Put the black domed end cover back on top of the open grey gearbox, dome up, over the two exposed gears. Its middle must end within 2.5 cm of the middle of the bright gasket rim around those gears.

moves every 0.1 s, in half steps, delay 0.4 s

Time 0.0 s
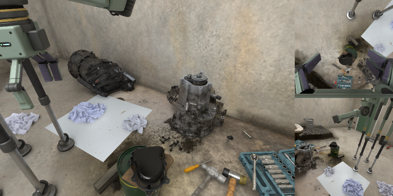C532 R438543333500600500491500600120e480498411

hold
R500504500
R500514500e500514500
R500528500e500530500
R500542500e500542500
R500550500e499546502
R500554500e497546503
R500548500e499544502
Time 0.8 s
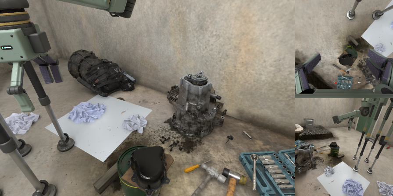C532 R438546333500600500491500600120e480499411

R500540500e500542500
R500538500e501540498
R500540500e500542500
R500540500e500542500
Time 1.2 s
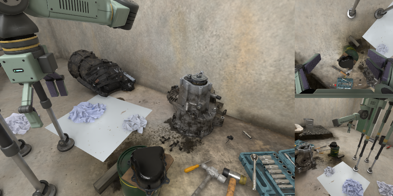C532 R438557333500600500491500600120e480509411

R500542500e500542500
R500540500e500540500
R500540500e500540500
R500532500e501536498
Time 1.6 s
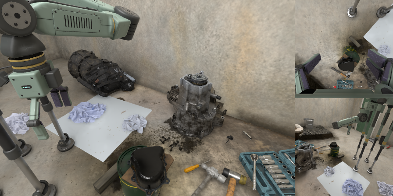C532 R438565333500600500491500600120e480518411

R500522500e504530495
hold
hold
hold
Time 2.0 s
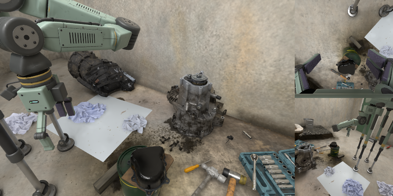C532 R438575333500600500491500600120e480529411

hold
hold
R513504497500488500500e506484505
R528508497501472498500e511470509
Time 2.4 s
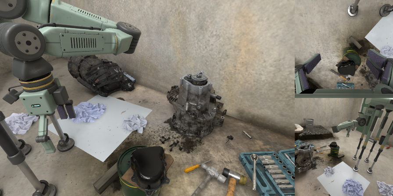C532 R438576333500600500491500600120e480531411

R548512496500454497500e500484518
R563518493500440497500e489508525
R576522496499430494500e481520529
R585526501499422494500e477524528
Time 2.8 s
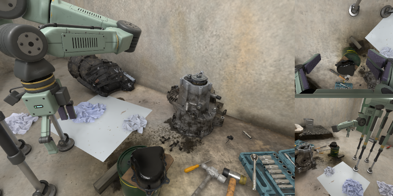C532 R441577332501600500481500598120e481527412

R590532505498418493500e476526529
R592536509498418493500e474528528
R591540513498422493500
R594544518496420492500e461550522
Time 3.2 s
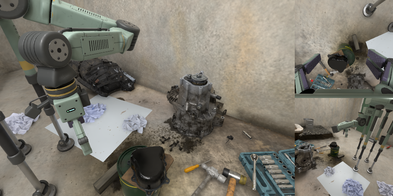C532 R454580331503600501442501581120e479529416

R590548523495424493500e442578514
R586550525495428493500e413612495
R573554525496438492500e407612477
R559556523498450493500e419588472
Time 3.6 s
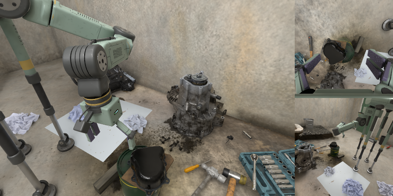C532 R474589334506600502406505533120e473535422

R538550516499468494500e446554481
R525546511498482496500e465532489
R515534504498492496500
R506520502500496497500
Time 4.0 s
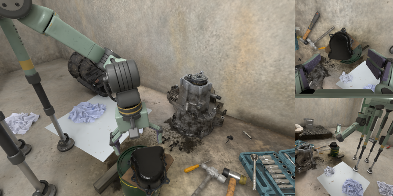C532 R491600339508600503402509482120e457556421

R501510498
hold
hold
hold
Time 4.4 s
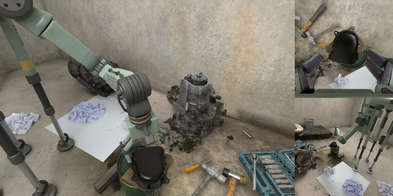C532 R497608342510599503406510469120e449564418

R497516503
R496534505
R495548506e465524495
R494556508500502500500e447536482
R495556506e444538477
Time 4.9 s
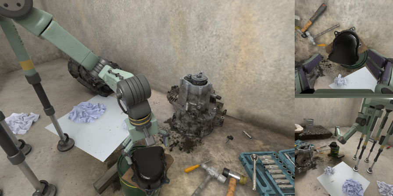C532 R497610341510599503406511469120e448565418

R500552503e454532474
R503542500500500500500e466524475
R504532501e479514482
R502522501
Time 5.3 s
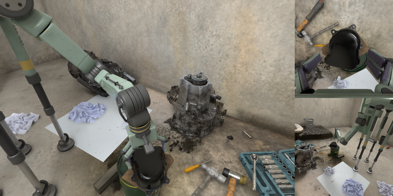C532 R496620343510599503405510469120e438571415

R502518501
hold
hold
R500500500
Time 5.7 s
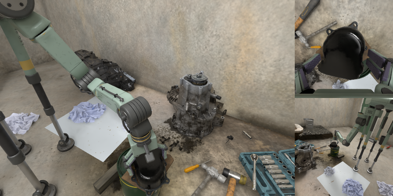C532 R496628343510599503405510469120e434575412

hold
R500500500500500500460
R500500500500500500460
R500500500500500500460
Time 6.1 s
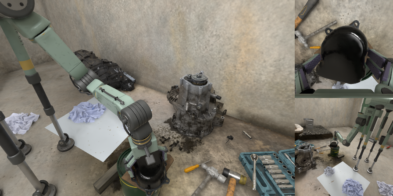C532 R496631343510599503405511469120e433575411

R500500500500500500460
R500500500500500500490
R500500500500500500490
R500498500500500500490
R500488500500500500490
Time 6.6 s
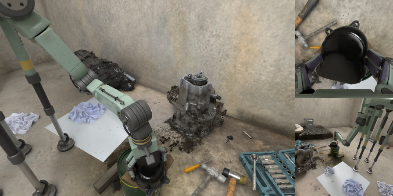C532 R496630343510599503405510469114e433575411

R500474500
R500460500
R500452500e515494504
R500456500e515492504
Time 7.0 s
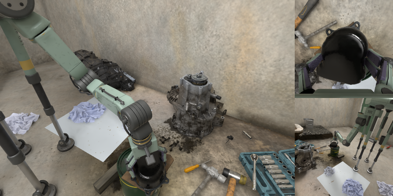C532 R496630343510599503405510469112e433575411

R500466500
R500476500
R502484501
hold
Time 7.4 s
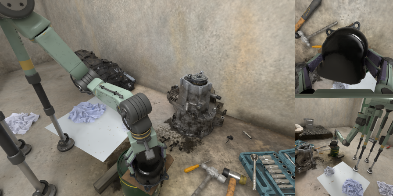C532 R496623343510599503405510469112e434574412

R500496500
hold
hold
R512486505
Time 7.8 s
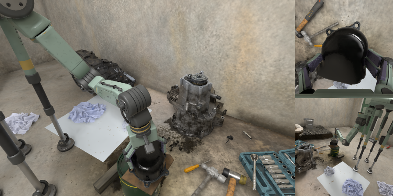C532 R496618343510599503405510469112e436574412

R527474512
R543460520
R554452526e544474513
R564440535501498498500e553466518
R573434543e554462519
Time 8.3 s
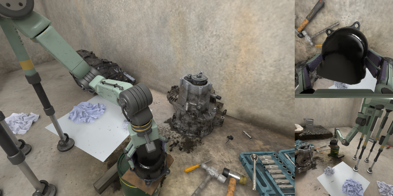C532 R498616344510599503405510469112e436573412

R574434549e550460521
R573436553e545456524
R573438559e542454525
R572440563500498500500e538454526
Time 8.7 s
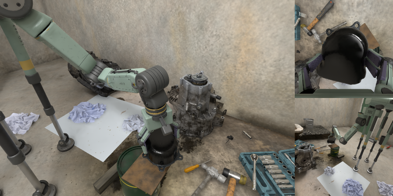C532 R512604352510599503406510469112e448566415

R567446566e532458527
R568448572e529456527
R565452575500498497500e525456529
R563456581e523456529
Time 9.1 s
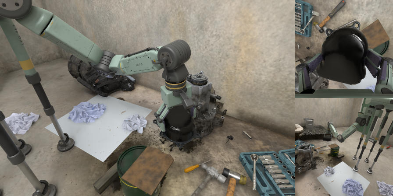C532 R526593363510599503406510469112e455559419

R559462586e518458528
R556466589e518458525
R554472592e514460524
R550478596501498498500e512462523
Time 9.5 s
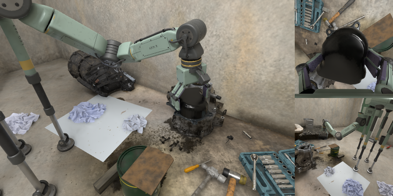C532 R542581381510599503406510467112e463547426

R548484602e509464523
R543490601e508466522
R538494602501498498500e507468519
R533496603e509466518
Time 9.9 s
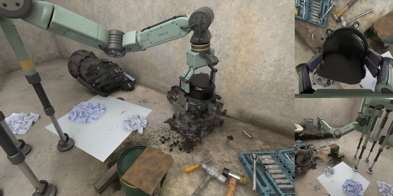C532 R552577398510599503406510467112e466540430

R530496608e507466516
R525496607e508464515
R520496600e508464512
R514498592501498498500
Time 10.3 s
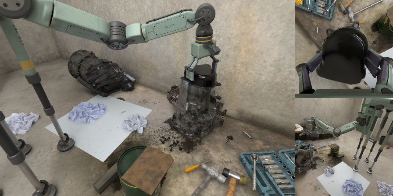C532 R561575420510599503406510466112e468533434

R510500579
R508504569
R505510551
R505514535
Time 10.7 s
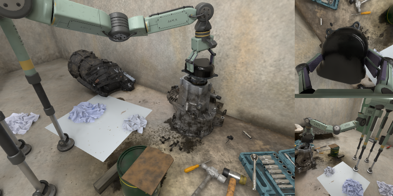C532 R566575442510599502407510466112e470525437

R503514518
R501510506
R500504503
hold
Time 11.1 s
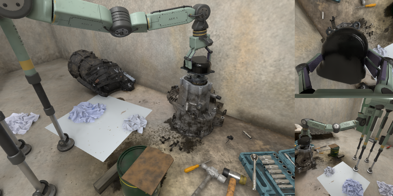C532 R567577455510599502407511465112e472520437

hold
hold
R500510497502500501500
R501524496
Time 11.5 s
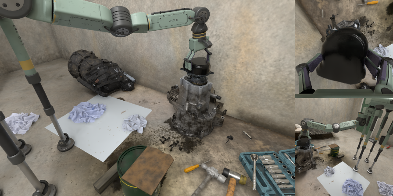C532 R568580457511599503407511465112e473520436

R501530496
R501528498
R501526498
R500524500
R502520501
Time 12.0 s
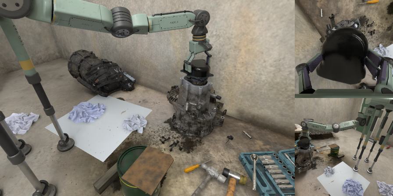C532 R568584457510599503407510465112e473520435

R500518500
R500514500
R500512500
hold
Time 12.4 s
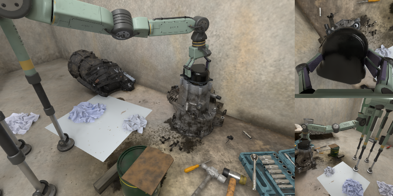C532 R568590457510599503407511465112e474522433

hold
hold
hold
R502500501500500500510
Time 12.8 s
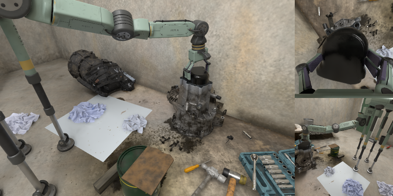C532 R568594456510599503407510465112e475523431

hold
hold
hold
R497498500
R496484499
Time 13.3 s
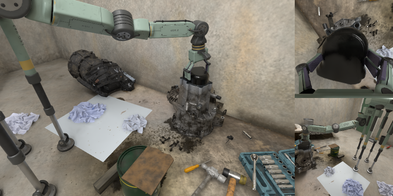C532 R568594456510599503407511465113e475522431

R496468499
R496446499e488490527
R496430499e488482529
R494424498
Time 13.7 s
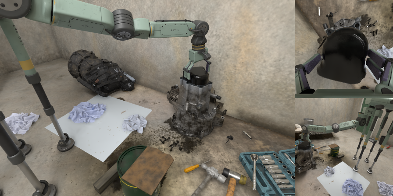C532 R568593457510599504407511465120e475522431

R495430496
R497442497
R497456500
R497472500
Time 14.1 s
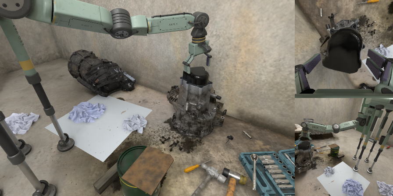C532 R567583456510599504407511465120e472521436

R498482499
R500492500
hold
hold
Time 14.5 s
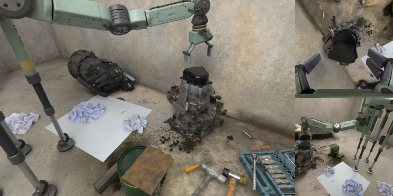C532 R566570456510599504407511465120e471518439

hold
hold
hold
hold
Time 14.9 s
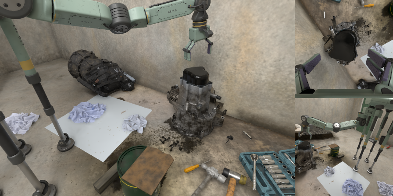C532 R566567456510599504407511465120e471517440

hold
hold
hold
hold
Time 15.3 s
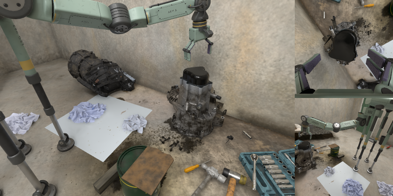C532 R566567456510599504407511465120e471517440

hold
hold
hold
hold
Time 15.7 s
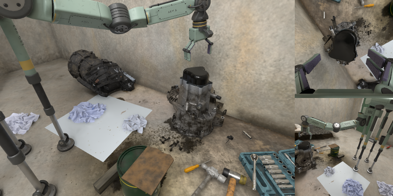C532 R566567456510599504407511465120e471517440

done
